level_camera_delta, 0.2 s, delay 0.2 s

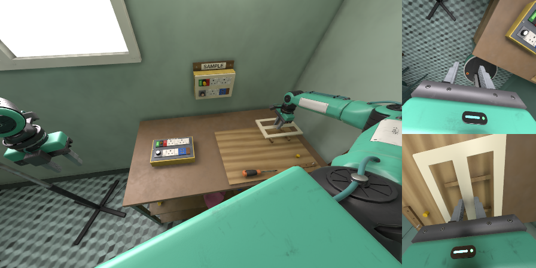R 491 614 610, 0 100 0, -14 0 99, 25. L -434 396 212, -1 100 -1, 92 1 40, 48. Base. Head -24 49. Camera 714, 0 75 66, 100 0 0

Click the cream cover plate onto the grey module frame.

R410486481499500500475 L500500500500500500500 B500500500 E501500
